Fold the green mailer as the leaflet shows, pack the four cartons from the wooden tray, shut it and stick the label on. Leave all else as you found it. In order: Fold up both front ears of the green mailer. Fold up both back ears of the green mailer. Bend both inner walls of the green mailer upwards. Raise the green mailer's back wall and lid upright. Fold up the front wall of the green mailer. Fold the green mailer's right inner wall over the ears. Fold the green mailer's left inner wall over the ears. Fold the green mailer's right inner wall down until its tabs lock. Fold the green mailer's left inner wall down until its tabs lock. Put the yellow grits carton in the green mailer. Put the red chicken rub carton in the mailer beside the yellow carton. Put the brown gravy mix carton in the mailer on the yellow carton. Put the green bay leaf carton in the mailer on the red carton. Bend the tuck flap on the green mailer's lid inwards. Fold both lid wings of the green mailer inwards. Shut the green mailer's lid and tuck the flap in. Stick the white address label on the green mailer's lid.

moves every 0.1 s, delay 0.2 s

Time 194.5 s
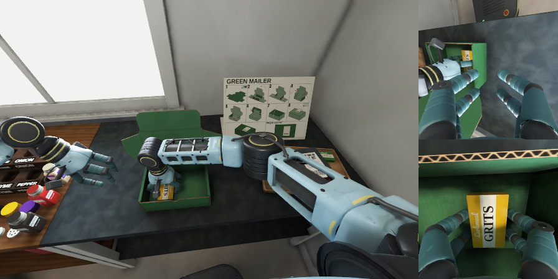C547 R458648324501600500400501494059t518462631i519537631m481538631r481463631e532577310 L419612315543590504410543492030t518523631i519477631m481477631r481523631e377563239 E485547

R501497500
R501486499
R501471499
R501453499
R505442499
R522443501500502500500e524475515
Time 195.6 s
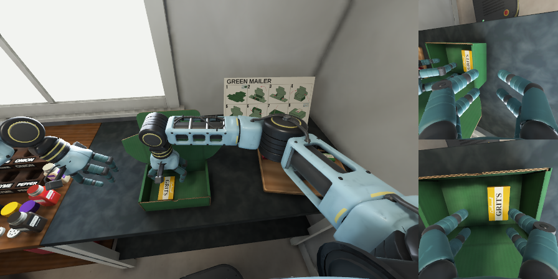C547 R468624325500600501400500498064t518460631i519540631m481540631r481460631e545568316 L419612315543590504410543492030t518523631i519477631m481477631r481523631e377563239 E485547

R587500503499527499500
R584500509499529499500
R578500519499533499500
R573500529499536499500
R569500536500538499500
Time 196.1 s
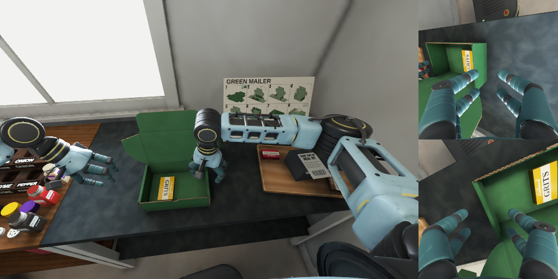C547 R501623326499600501405499532064t518460631i519540631m481540631r481460631e577567314 L418612315543590504410543492030t518523631i519477631m481477631r481523631e376563239 E485547

R567500539500539499500
R567500540500539499500
R567500541500539499500e527490481
R566499541500539499500
R566499541501539500500
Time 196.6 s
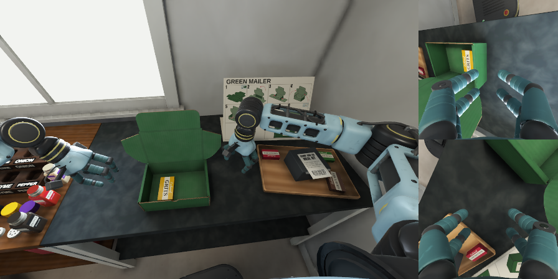C547 R528623340500600500433500574064t518460631i519540631m481540631r481460631e596565304 L418612315543590504410543492030t518523631i519477631m481477631r481523631e376563239 E485547

R565499540501539500500
R565500540501538500500
R562505538500532499500
R556509534500524499500
R539509523501515499500
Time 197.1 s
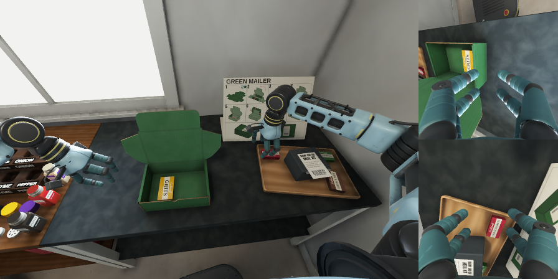C547 R555623357499600500481500598064t518460631i519540631m481540631r481460631e604562298 L418612315542590504410543492030t518523631i519477631m481477631r481523631e376563239 E485547

R521506512501507499500
hold
hold
hold
hold
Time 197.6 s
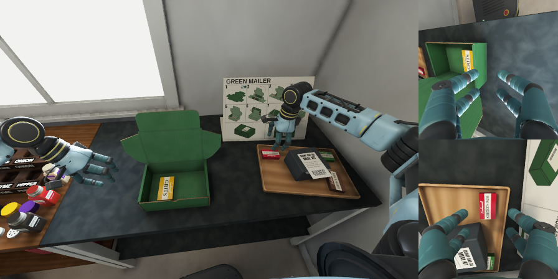C547 R569625366500600500503500600064t518460631i519540631m481540631r481460631e603562298 L418612315542591504410543492030t518523631i519477631m481477631r481523631e376563239 E485547

hold
hold
R499499499
R498499498
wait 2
R500499499
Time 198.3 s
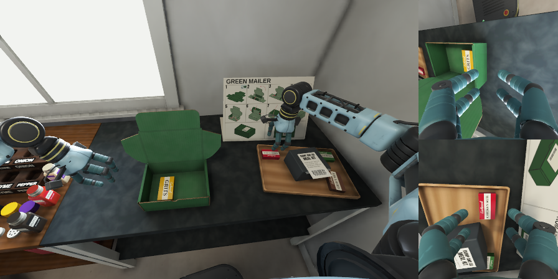C547 R569625366500600500503500600064t518460631i519540631m481540631r481460631e603562298 L418612315542590504410543492030t518523631i519477631m481477631r481523631e376563239 E485547

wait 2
R500514498t500505500i500495500m500495500r500505500
R500529498
R500541497500501500500t500501500i500499500m500499500r500501500
R500543498t500504500i500493500m500493500r500507500e493511504
R500537498t500501500i500499500m500499500r500501500
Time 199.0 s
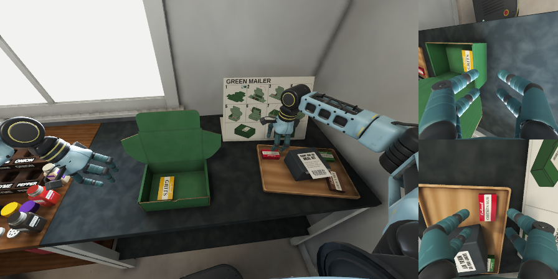C547 R569629366500600500503500600058t518463631i519537631m481537631r481463631e603563298 L418612315542590504410543492030t518523631i519477631m481477631r481523631e376563239 E485547

R500529498t500504499i500494499m500494499r500506499
R499524498t500501500i500501500m500501500r500499500
R500520498t500499500
R500514499
R500507499t500499500
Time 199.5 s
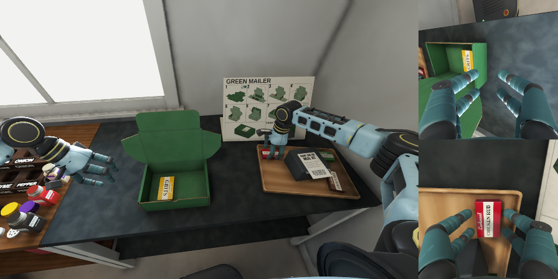C547 R569643366500600500504500600050t518467631i519532631m481532631r481467631e601567299 L418612315542590504410543492030t518523631i519477631m481477631r481523631e376563239 E485547

hold
hold
hold
Rt500505500i500495500m500495500r500505500
hold
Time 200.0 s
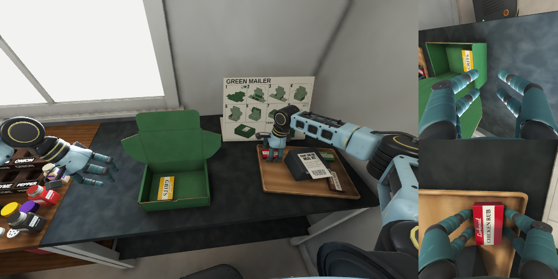C547 R569647366500600500504500600053t518465631i519534631m481534631r481466631e600569299 L418612315542590504410543492030t518523631i519477631m481477631r481523631e376563239 E485547

Rt500505500i500495500m500495500r500505500
Rt500505500i500495500m500495500r500505500
Rt500505500i500495500m500495500r500505500
Rt500501500i500498499m500497499r500502499
Rt500503499i500492498m500492498r500507498
Rt500507498i500487497m500487497r500512497
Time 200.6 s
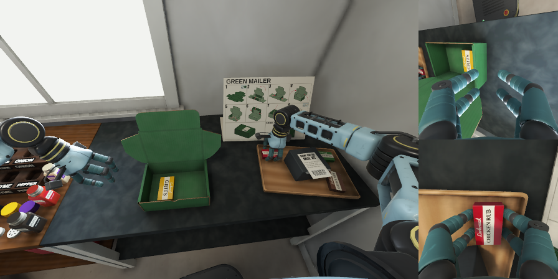C547 R569647366500600500504500600042t518471631i519529631m481529631r481471631e600569299 L418612315542590504410543492030t518523631i519477631m481477631r481523631e376563239 E485547

Rt500509498i500486497m500486497r500514497
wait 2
R500488499
R499475498
R494459495
R487448490500499500500
R474448481500493500500
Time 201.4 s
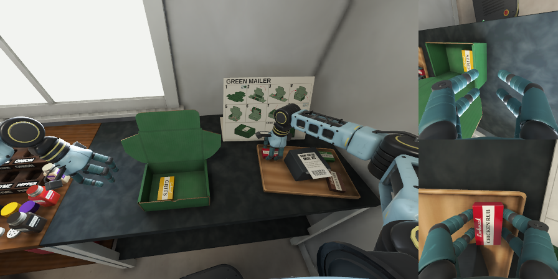C547 R569644365500600500504500600040t518472631i519528631m481528631r481472631e601568299 L418612315542590504410543492030t518523631i519477631m481477631r481523631e376563239 E485547

R462452473500486500500
R453461467500479500500
R449469465499474500500e497491505
R448480464499470500500
R448489463499466500500
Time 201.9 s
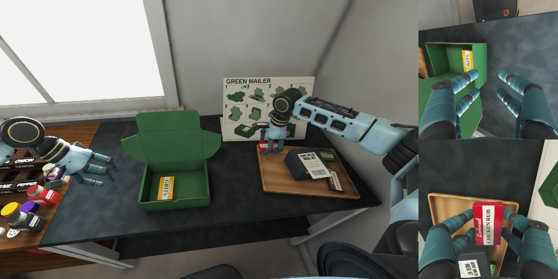C547 R558626359500600501492499600040t518472631i519528631m481528631r481472631e604563297 L418612315542590504410543492030t518523631i519477631m481477631r481523631e376563239 E485547

R449496463499464500500
R449499464499463500500
R449500464499462500500
R449500464499462501500
R449499464500462501500
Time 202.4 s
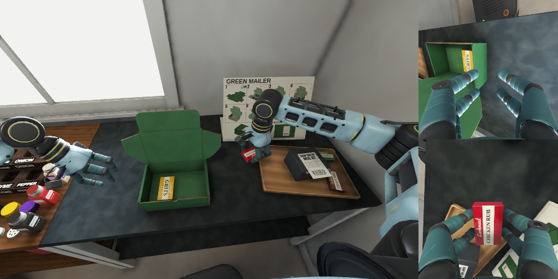C547 R538621345501600501449500586040t518472631i519528631m481528631r481472631e601562301 L418612315542590504410543492030t518523631i519477631m481477631r481523631e376563239 E485547

R449499464500463501500
R448499466500463500500
R446500470500463500500e458505522
R439500480500463500500e448503524
R433500490499463500500e440503523
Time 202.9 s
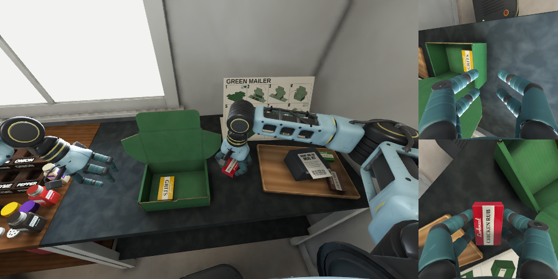C547 R517621331500600501413500549040t518472631i519528631m481528631r481472631e590565308 L418612315542591504410543492030t518523631i519477631m481477631r481523631e376563239 E485547

R429501498499464500500e433502520
R430504500500468501500e433503514
R439513500500477501500e441506507
R451522498e451509502
R469521497
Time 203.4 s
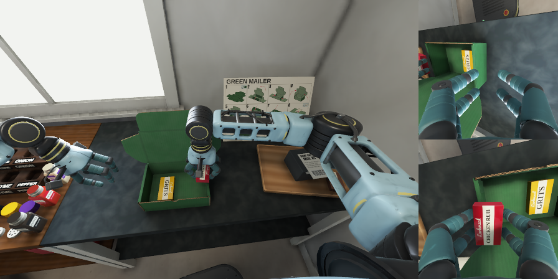C547 R491622326501600500400501501040t518472631i519528631m481528631r481472631e566567316 L418612315542590504410543492030t518523631i519477631m481477631r481523631e376563239 E485547

L502499499
hold
hold
hold
hold
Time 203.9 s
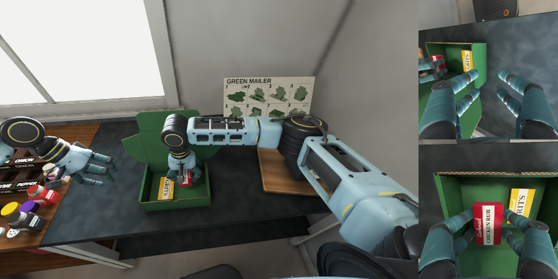C547 R478628326501600500401501489040t518472631i519528631m481528631r481472631e554569317 L419612315542590504410543492030t518523631i519477631m481477631r481523631e377563239 E485547

hold
hold
R502499500
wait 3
R502513499
R502526499
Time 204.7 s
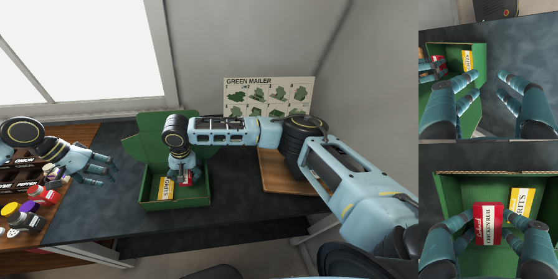C547 R478628326500600500401500490040t518472631i519528631m481528631r481472631e554569317 L419612315542590504410543492030t518523631i519477631m481477631r481523631e376563239 E485547

R502537499
R501539500
R501535499
R501529499
R502523499
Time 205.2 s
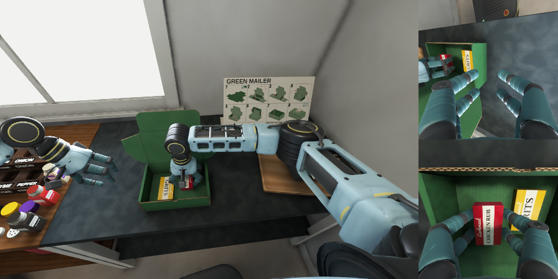C547 R478637326501600499401500490040t518472631i519528631m481528631r481472631e553573316 L419612315542590504410543492030t518523631i519477631m481477631r481523631e376563239 E485547

R501517499
R501510499
R501505499
hold
hold
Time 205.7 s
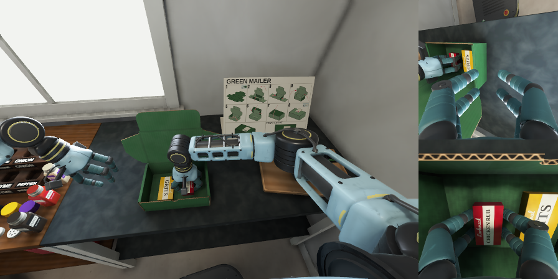C547 R478647326501600500401500490040t518472631i519528631m481528631r481472631e552577314 L419612315542590504410543492030t518523631i519477631m481477631r481523631e376563239 E485547

hold
Rt500506499i500490498m500490498r500510498
Rt500502500i500497500m500497500r500503500
Rt500499500i500501500m500501500r500499500
Rt500497500i500503500m500503500r500497500
Rt500495500i500505500m500505500r500495500
Rt500494500i500506500m500506500r500494500
Rt500496500i500504500r500496500
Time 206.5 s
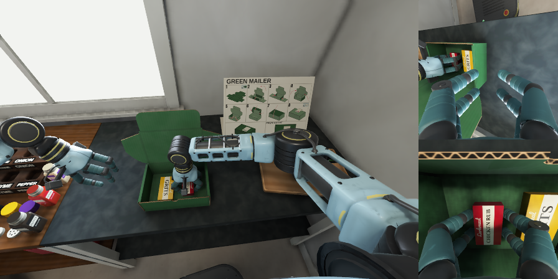C547 R478648326500600500401500490044t518470631i519530631m481530631r481470631e552578314 L419612315543590504410543492030t518523631i519477631m481477631r481523631e376563239 E485547

Rm500502500
R501497500
R501486500
R501471500
R501454499
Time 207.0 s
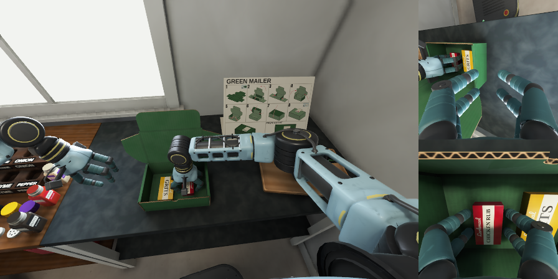C547 R478647326500600500401500490054t518465631i519535631m481535631r481465631e552578314 L419612315543590504410543492030t518523631i519477631m481477631r481523631e377563239 E485547

R504443499e507474508
R519443500500502500500
R537451501500506500500
R550467499500516500500
R557482497500526500500
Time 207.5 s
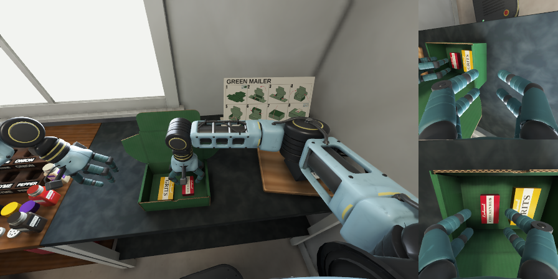C547 R481629326500600500400500491054t518465631i519535631m481535631r481465631e556571316 L419612315543590504410543492030t518523631i519477631m481477631r481523631e377563239 E485547

R559493496499534499500
R561498495499537499500
R568500498499536499500
R577501500500534499500e568491469
R584500503500532499500
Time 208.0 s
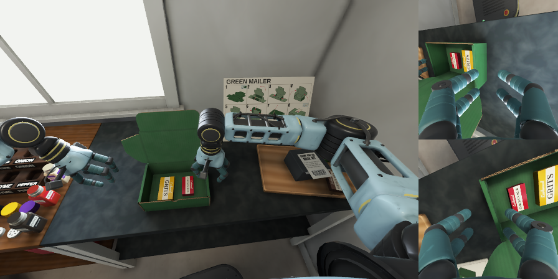C547 R503622325499600500404499528054t518465631i519535631m481535631r481465631e576568314 L418612315543590504410543492030t518523631i519477631m481477631r481523631e376563239 E485547

R587501504499531500500
R588500504499530500500
R588500504499530499500
R587500504500530499500
R587500504500530499500
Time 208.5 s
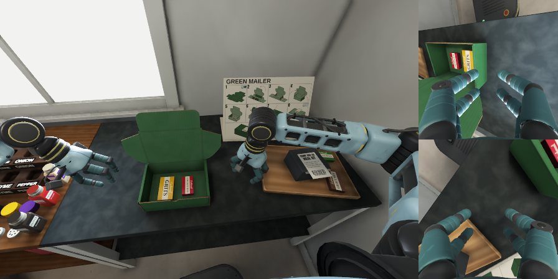C547 R535623327499600500425499566054t518465631i519535631m481535631r481465631e603563298 L418612315543590504410543492030t518523631i519477631m481477631r481523631e376563239 E485547

R587500505500530499500
R587499505500530499500
R587500505500530499500
R587499504500529499500
R586499504500529499500e509488465
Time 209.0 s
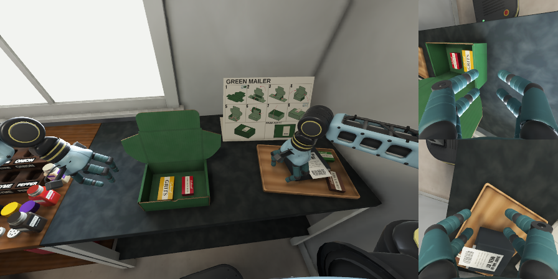C547 R570623330499600500458500591054t518465631i519535631m481535631r481465631e619554275 L418612316543590504410543492030t518523631i519477631m481477631r481523631e376563239 E485547

R586499504500529499500
R586499504500529499500
R585500504500529499500
R579505504500526499500
R569509503500521499500
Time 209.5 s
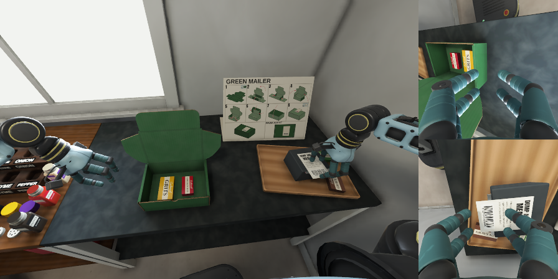C547 R604623332499600500498500600054t518465631i519535631m481535631r481465631e623548261 L418612316542590504410543492030t518523631i519477631m481477631r481523631e376563239 E485547

R547509502501514499500
hold
hold
hold
hold
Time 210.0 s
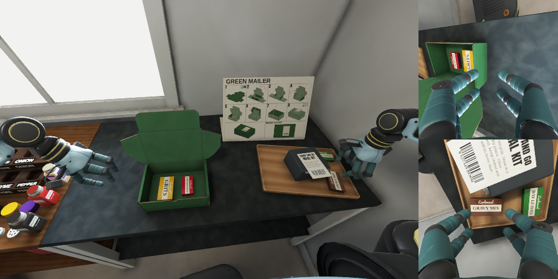C547 R626625333499600500521500598054t518465631i519535631m481535631r481465631e622548260 L418612316542591504410542492030t518523631i519477631m481477631r481523631e376563239 E485547

hold
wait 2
R498499499
hold
R498499499
hold
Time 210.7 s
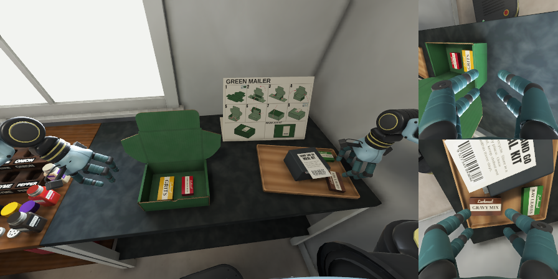C547 R626625334500600500521499598054t518465631i519535631m481535631r481465631e623548260 L418612316542591504410543492030t518523631i519477631m481477631r481523631e376563239 E485547

hold
R499503498t500494500i500506500m500506500r500494500
R499507498t500482500i500518500m500518500r500482500
R500511498t500480500i500521500m500521500r500479500
R500512498
R500512498
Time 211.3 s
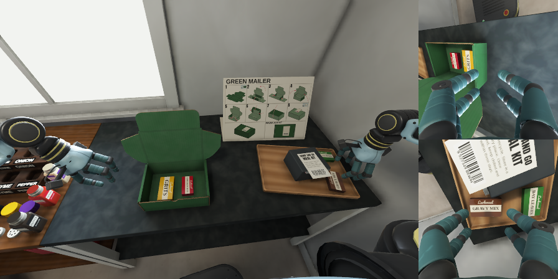C547 R625626334500600501521499598067t518458631i519541631m481541632r481459631e623548260 L418612316542591504410543492030t518523631i519477631m481477631r481523631e376563239 E485547

R499512498
R499512498r500499500
R499512498
R500512498
R500512498
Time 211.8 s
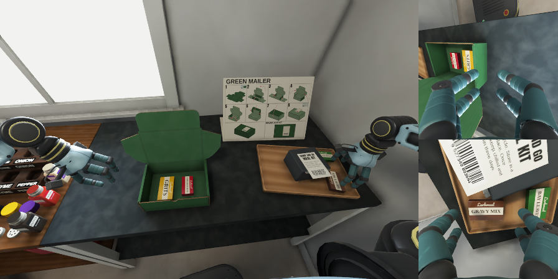C547 R625631333500600500521500598096t518444631i519556631m481556631r481444631e622548262 L418612316542591504410543492030t518523631i519477631m481477631r481523631e376563239 E485547

R500512498
R500512498
R500513498
R499514498
R499517499
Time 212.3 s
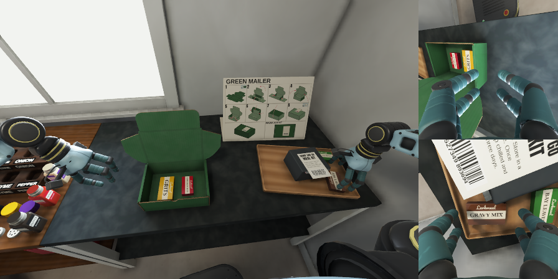C547 R626637333500600500521500598097t518444631i519556631m481556631r481443631e622549263 L418612316542591504410543492030t518523631i519477631m481477631r481523631e376563239 E485547

R499520500
R500521501
R500518502
R501512502
hold
